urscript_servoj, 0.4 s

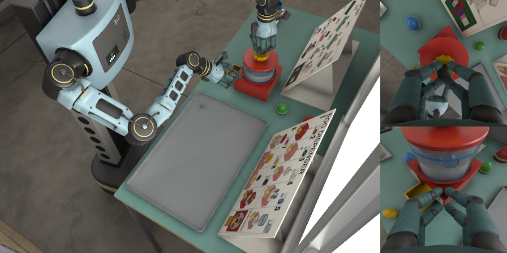R joints 56 7 -82 96 -164 65 -32, 497 152 71, 64 43 -63, 56 -83 0, 3, tips 19 -9 131, 19 10 131, -19 9 131, -19 -9 131. L joints 93 31 -79 66 87 -102 166, 580 205 199, 0 0 -100, 66 -75 0, 7, tips 19 13 131, 19 -10 132, -19 -8 131, -19 9 132. Torso joints 654. Base. Camera 704 -698 1061, -25 49 -83, 94 34 -7
servoj([0.9847, 0.1305, -1.4279, 1.6828, -2.8684, 1.1405, -0.5604]) # right
rq_move(249) # right
set_thumb([0.019, -0.009, 0.131]) # right
set_index([0.019, 0.010, 0.131]) # right
set_middle([-0.019, 0.009, 0.131]) # right
set_ring([-0.019, -0.009, 0.131]) # right
servoj([1.6156, 0.5376, -1.3820, 1.1541, 1.5151, -1.7812, 2.9039]) # left
rq_move(239) # left
set_thumb([0.019, 0.013, 0.131]) # left
set_index([0.019, -0.010, 0.132]) # left
set_middle([-0.019, -0.008, 0.131]) # left
set_ring([-0.019, 0.009, 0.132]) # left
set_torso([0.654])
set_base([0.000, 0.000, 0.0000])

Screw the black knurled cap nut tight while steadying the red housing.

servoj([0.9855, 0.1267, -1.4283, 1.6715, -2.8561, 1.1418, -0.5656]) # right
rq_move(236) # right
set_thumb([0.018, -0.011, 0.132]) # right
set_index([0.019, 0.013, 0.132]) # right
set_middle([-0.019, 0.010, 0.132]) # right
set_ring([-0.019, -0.010, 0.132]) # right
servoj([1.6241, 0.5369, -1.3921, 1.1504, 1.5240, -1.7780, 2.4937]) # left
rq_move(255) # left
set_thumb([0.018, 0.007, 0.129]) # left
set_index([0.019, 0.000, 0.127]) # left
set_middle([-0.019, 0.000, 0.127]) # left
set_ring([-0.019, -0.002, 0.127]) # left
set_torso([0.652])
set_base([0.000, 0.000, 0.0001])
